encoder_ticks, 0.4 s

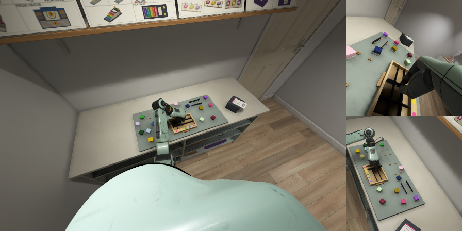R joints 20 23 88 -44 -103 74, 547 -328 77, -3 -10 -99, -29 -95 11, 0, tips 19 46 149, 22 62 150, 8 54 76, -14 52 67. Torso joints 654. Base. Camera 96 -35 826, 54 -28 -79, -46 -89 0
2279,2307,3046,1543,878,2884,0,19,46,149,22,62,150,8,54,76,-14,52,67,654,0,0,2048

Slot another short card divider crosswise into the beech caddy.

2283,2304,3031,1543,886,2899,0,21,53,146,24,54,147,8,53,76,-14,52,67,654,0,0,2048
